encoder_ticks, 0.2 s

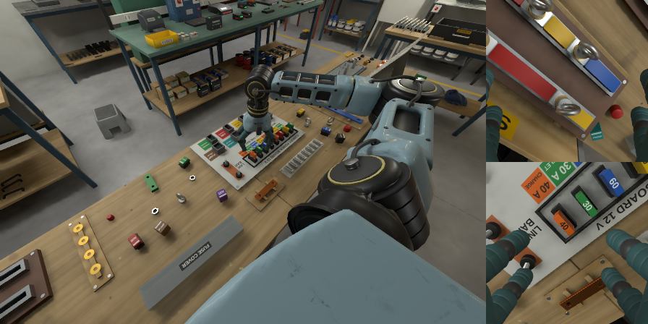R joints 46 88 -49 115 -95 87 -22, 396 -401 995, 2 -2 -100, -65 -76 0, 60, tips 19 -37 131, 19 39 131, -19 38 132, -19 -39 131. L joints 132 99 -116 125 -86 106 -19, 336 397 1083, 0 0 -100, 68 -73 0, 112, tips 19 66 131, 19 -66 131, -19 -66 131, -19 66 131. Torso joints 753. Base. Head -45 51. Camera 107 -54 1447, 45 -44 -78, -70 -71 0
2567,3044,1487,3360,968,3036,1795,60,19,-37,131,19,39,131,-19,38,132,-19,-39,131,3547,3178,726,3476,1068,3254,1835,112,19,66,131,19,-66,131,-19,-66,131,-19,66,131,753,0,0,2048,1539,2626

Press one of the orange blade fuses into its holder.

2541,3067,1471,3383,911,2931,1566,41,19,-26,131,19,28,131,-19,27,132,-19,-27,131,3547,3178,726,3476,1068,3254,1835,112,19,66,131,19,-66,131,-19,-66,131,-19,66,131,753,0,0,2048,1539,2626
